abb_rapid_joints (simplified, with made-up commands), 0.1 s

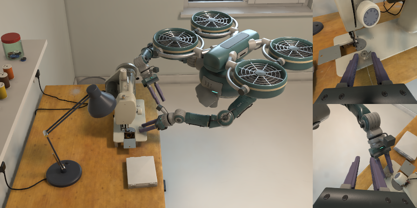R joints 88 74 -76 104 -54 77 -55, 324 -181 194, 5 67 -74, 100 -8 0, 28. L joints 54 -6 -66 62 -129 36 -6, 438 -202 65, 40 -76 -52, -89 -46 0, 36. Torso joints 446. Camera 1572 931 1396, -60 -54 -59, -68 74 0
T_ROB_R: MoveAbsJ [87.8,73.5,-76.2,104.1,-53.6,76.5,-55.2], v10, fine, tool0;
T_ROB_R: g_MoveTo 27.7;
T_ROB_L: MoveAbsJ [54.2,-6.0,-66.2,62.3,-129.0,35.5,-6.0], v10, fine, tool0;
T_ROB_L: g_MoveTo 35.9;
Set_torso [445.6];

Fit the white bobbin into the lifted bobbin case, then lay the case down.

T_ROB_R: MoveAbsJ [87.7,73.5,-76.3,104.3,-53.6,76.3,-55.1], v10, fine, tool0;
T_ROB_L: MoveAbsJ [53.3,-0.2,-65.3,73.8,-132.3,40.5,-0.4], v500, fine, tool0;
